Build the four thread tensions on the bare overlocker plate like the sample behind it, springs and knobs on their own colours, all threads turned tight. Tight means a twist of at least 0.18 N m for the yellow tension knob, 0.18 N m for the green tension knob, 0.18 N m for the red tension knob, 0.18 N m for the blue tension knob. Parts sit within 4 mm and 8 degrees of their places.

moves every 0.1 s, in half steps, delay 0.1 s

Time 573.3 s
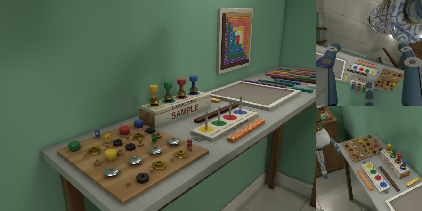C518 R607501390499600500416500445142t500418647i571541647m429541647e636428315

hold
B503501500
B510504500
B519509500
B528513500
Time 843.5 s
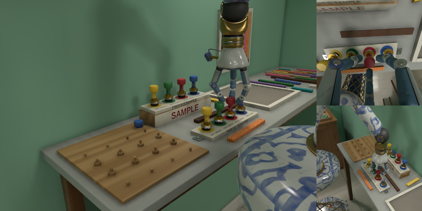C518 R553559439500600500597500524037t500473646i523514646m477514647e555440381

R500500500500390500500
R500500500497390501500
R502500501497390501500
R500500500500388500500
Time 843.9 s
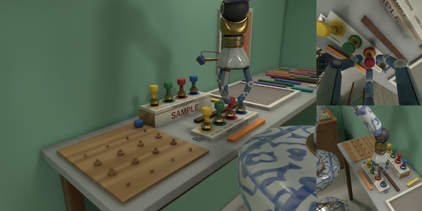C518 R553559439500600500551500586037t500473646i523514646m477514647e560440382

R500500500500388500500
R500498500500390500500
R500500500497390501500
R501500498497390501500
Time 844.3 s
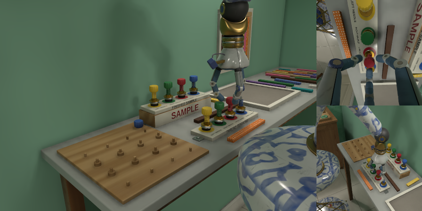C518 R553559439501600500474500596037t500473646i523514646m477514647e565439383

R500500500499390502500
R500502500500390500500
R500504500500392500500t500502500i498499500m503498499
R500504500500402500500t500507500i494496500m508495499
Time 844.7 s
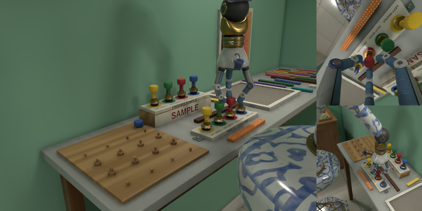C518 R553559439500600500413500549037t500473646i523514646m477514647e570439385

R500502500500420500500t500511500i490494500m510493499
R500502500500452500500t500506500i495497500m504497500
Rt500504498i494496497m506496497
Rt500510494i486491491m516492491
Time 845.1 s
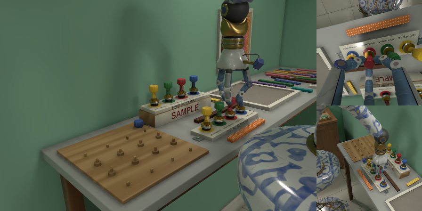C518 R553560439500600501400500494023t500481647i517510647m483509647e574439386

Rt500515492i481488488m521489487
R501500498500506500500t500512494i484491491m518491490
R501498498500530500500
R501498498500558500500
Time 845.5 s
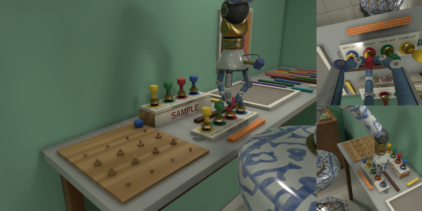C518 R553560439500600501400500497021t500482645i516509646m484509646e573439386

R501498498500582500500t500513493i482490489m519489488
R500498500500598500500t500515492i479488487m521488486
R500498500500606500500t500517491i477487485m524486484
R501498498500606500500
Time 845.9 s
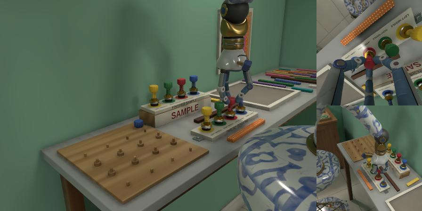C518 R553560439500600500411500546020t500482645i516509646m485509645e571439385

R499498497500606500500m523486485
R498498499500602500500
R498498499501586498500
R500498500501570498500
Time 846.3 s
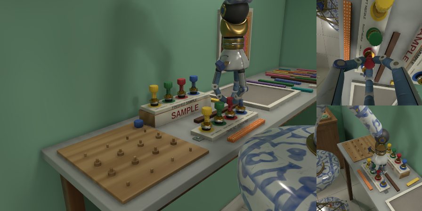C518 R553561439500600499467501594020t500482645i516509645m485509645e566439384

R500498500500560500500
R500498500502558501500t500514493i479490487m520488487
R498498499502558501500t500511495i483492491m515490491
R498498499500558500500i483493491
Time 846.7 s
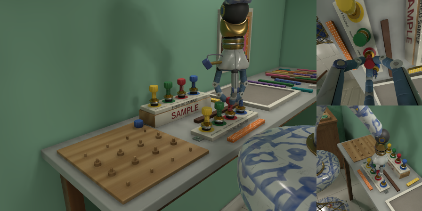C518 R553561439500600499513501599020t500482645i517509645m485509645e563440384

R500498500500558500500i482492490m517489490
R500498500501558498500i483493491m515489491
R498498499501558498500t500513494i480492489m517488489
R498498499500558500500t500515493i477491487m520486487
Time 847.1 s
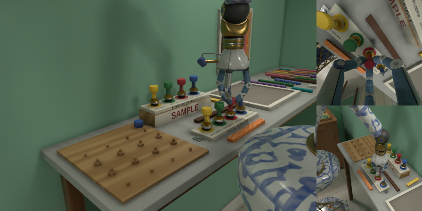C518 R553560439500600499552500585020t500482645i517508646m485510645e560440383

R500498500500558500500t500517491i475489484m522484484
R500498500500556500500
R499498502501542498500i474490484m520483485
R499498502501528498500i473492485
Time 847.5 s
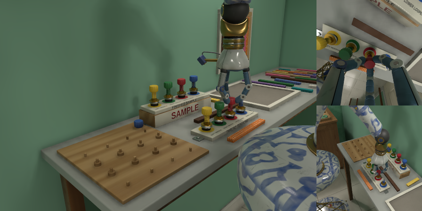C518 R553561439500600499582501558020t500482645i518507645m487511645e557440382

R500498500502522501500
R500498500502520501500i473494485m519480485
R500500500498492499500
hold
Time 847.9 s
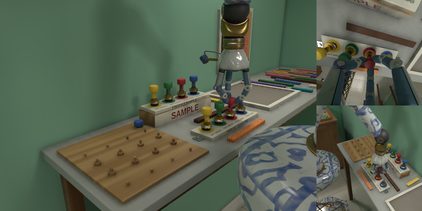C518 R553561439499600500591501542020t500482645i518506645m487512645e556441382

Rt500516492i473494484m519479484
hold
hold
R500500500500512500500
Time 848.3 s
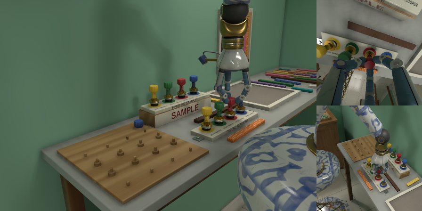C518 R553561439500600499587501549020t500483645i517508645m486511645e556441382

R500500500501522498500i473495485m519479484
R502500501501524498500
R502500501502524501500
R502500501502526501500
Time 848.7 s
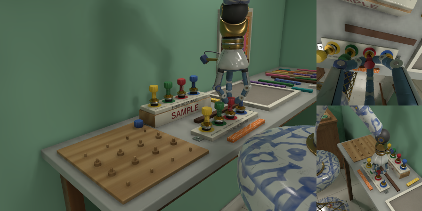C518 R553561439500600499593500537020t500482645i517507645m486511645e555441382

R500498500500526500500i473496485m519478484
R500500500501520498500
R500500500500512500500
R500498500500510500500i472497485m518477484
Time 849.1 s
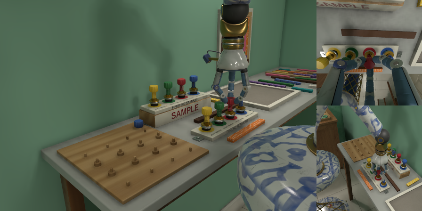C518 R553561439500600499597500523020t500482645i517507645m486511645e554441382

R500500500500500500500
hold
hold
hold
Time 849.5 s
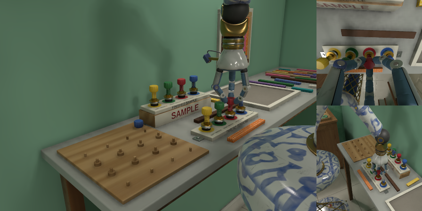C518 R553561439500600499597501523020t500482645i515509645m484510646e554441382

hold
R501496498t500514493i477495488m517480486
R499494497503500499500t500506498i490498496m508492496
Rt500499500i500501500m499500500
R499496497501502498500i501500500m499500500
Rt500498499i500501499m498500499
Ri500501499m498500499
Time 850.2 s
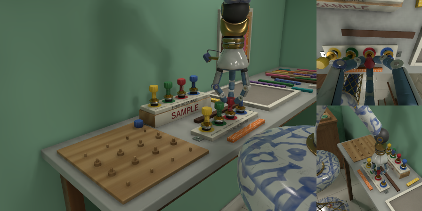C518 R552560439500600500597500523024t500481645i518510646m483511646e554441381

Rt500497500i501501499m497501500
R500496500t500499500m499501500
R500488500
R502474501
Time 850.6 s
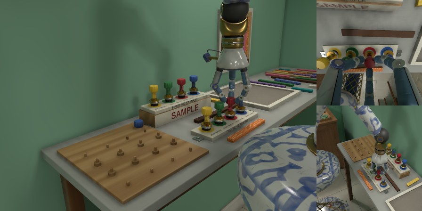C518 R552560439500600500598500522028t500478645i519511645m481512646e554441381

R500452500t500499500m498501500
R497436498500494500500t500498501i502501501m498501501
R481448497500468500500t500497502m498500501
R458472494500438500500i502501501
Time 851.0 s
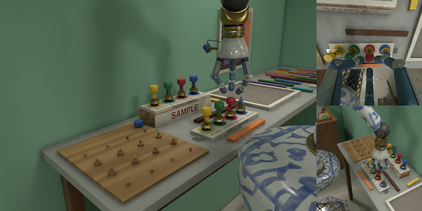C518 R552551439500600500597500524030t500478645i520511645m480513646e557437376

R426492489498412499500t500498501m499500500
R400498484498394499500
R388500481500386500500
R387500482499384502500
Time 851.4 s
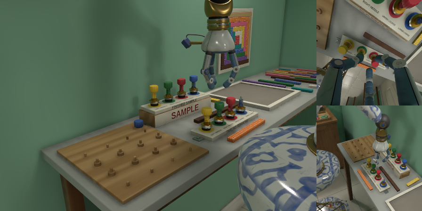C518 R538547437501600500568499573033t500475647i521512646m479513646e556437374

R386500480499386502500
R385502481497386501500
R385502481499384502500
R387500482499384502500
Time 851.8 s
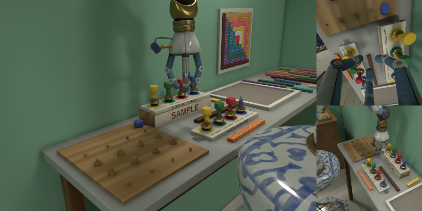C518 R515547433501600500492500600034t500475647i521512646m478513646e550440376

R388500481499386502500
R392506481500388500500
R413524486500402500500
R439546491499420502500
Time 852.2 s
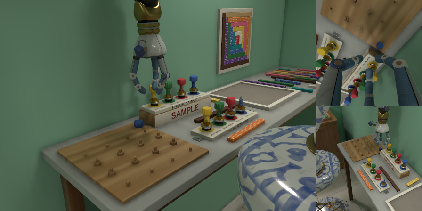C518 R491548429501600500421500562034t500475647i521512646m478513646e543446381

R470570495499452502500
R489582498
R498566499
R502540501
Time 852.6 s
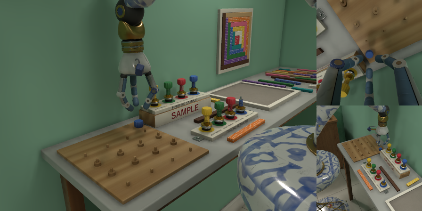C518 R483561428500600500404500528034t500475647i521512646m478513646e537454387

R503516499
hold
hold
hold
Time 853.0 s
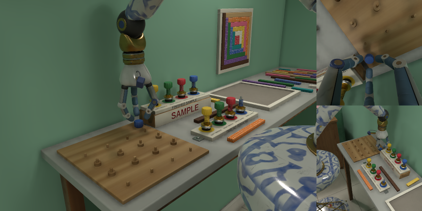C518 R483566428500600500404500528034t500475647i521512646m478513646e535456388

R501506503500498500500
R501514503
R499518502
R499518502
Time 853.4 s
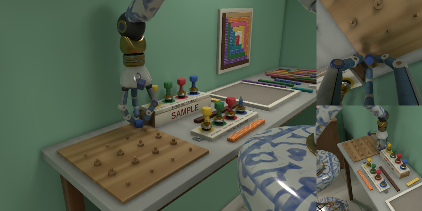C518 R483568428500600500404500528034t500475647i521512646m478513646e535457388

R500516500
R500512500t500503500i498499500m502499500
R500506500t500509500i494497500m507496500
R500502500t500505500i497499500m503498500
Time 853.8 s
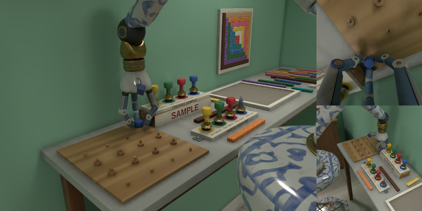C518 R483571429500600500404500528031t500476647i520512646m479512646e534458389

Rt500504498i494497498m506496498
Rt500507496i490494495m510494495
R500500500t500510495i486492493m514492493
Ri487493494
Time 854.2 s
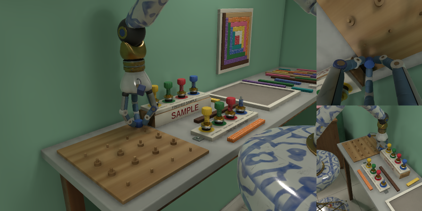C518 R483571429500600500404500528022t500481646i517509646m483510646e534459389

R500498500m512493494
R500488500
R500472500
R506446499
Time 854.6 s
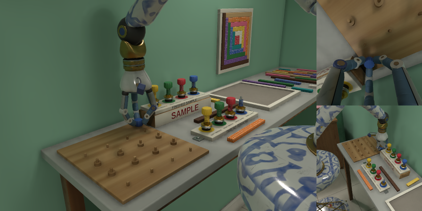C518 R483570429500600500404500528021t500481646i517509646m484509646e534458389

R515426496500498500500
R543426486500492500500
R573444477500486500500
R597470473498484499500
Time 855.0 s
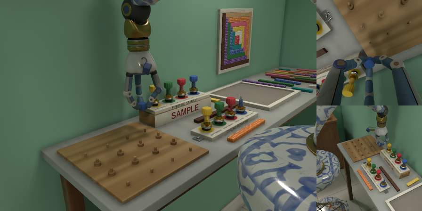C518 R489556427499600501403499524021t500481646i517509646m484509646e540450385

R607490473498484499500
R610500479498482499500
R610500486498482499500
R606500496498484499500
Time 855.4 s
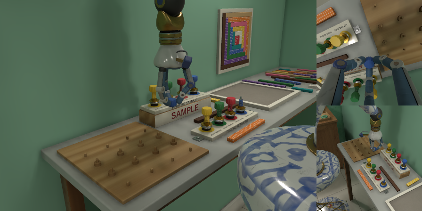C518 R513554421499600501401499510021t500481646i517509646m484509646e557438377

R601500507498484499500
R599500520498482499500
R596500533499482497500
R593500545499484497500
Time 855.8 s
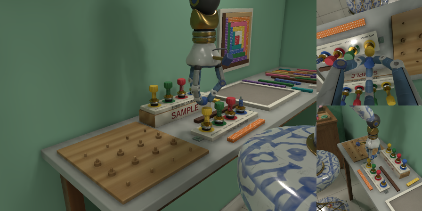C518 R531554424499600500400499499021t500481646i517509646m484509646e565435375

R589500554499484497500
R586500566498484499500
R581500573500482500500
R578502578501482498500
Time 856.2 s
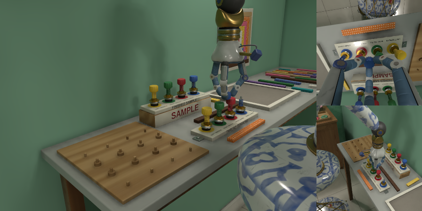C518 R550554436499600499401499488021t500481646i517509646m484509646e572436379

R571504574501484498500
R550508555501488498500
R528512533501492498500
R511510512
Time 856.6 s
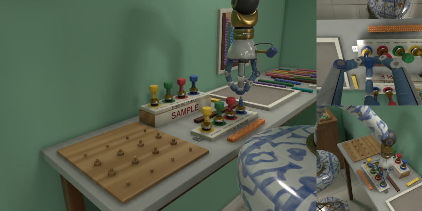C518 R562555449500600499403500477021t500481646i517509646m484509646e577440388

hold
R500500500502500501500
hold
hold
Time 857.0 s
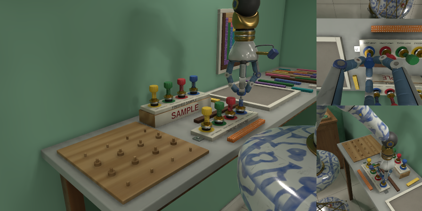C518 R563556450500600500403500476021t500481646i517509646m484509646e578441389

hold
R502502501
R502504501
R502504501
R500504500
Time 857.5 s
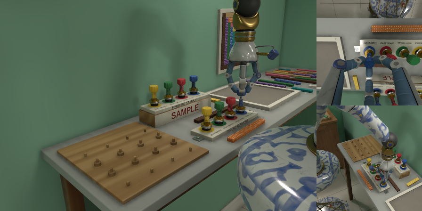C518 R563557450500600500403500476021t500481646i517509646m484509646e578441390

R500506500
R500506500t500509497i488492494m511492494
R500504500
R500504500
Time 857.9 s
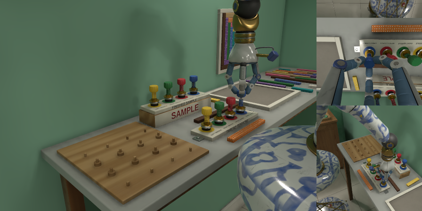C518 R563558450500600500403500476021t500481646i517509645m484509646e578442390

R500506500
R500506500
hold
R502504501
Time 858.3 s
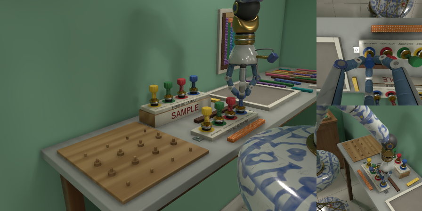C518 R563559450500600500403500476021t500481646i517508646m484509646e578442391

R500500500
hold
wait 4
R502500501500530500500t500511495i484492492m513491493
R502500501500564500500t500518490i476488485m521487486
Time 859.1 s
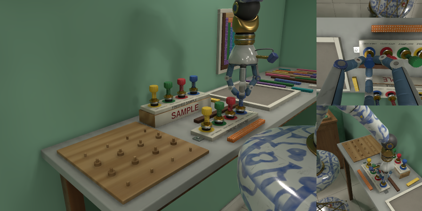C518 R563559450500600500402500478021t500481646i517508646m484509646e577442391

R499500502500590500500t500519490i475487484m523486485
R499500502500602500500
R499500502500608500500i475487483
R500500500501610498500
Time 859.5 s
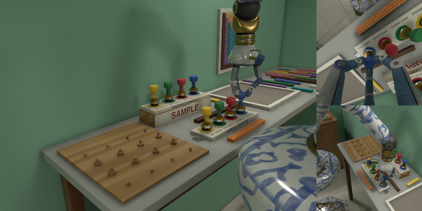C518 R563559450500600500409500542020t500482646i517508645m485509645e574442390

R500500500503610499500
R499500502503610499500
R499500502502610501500
R499500502500610500500
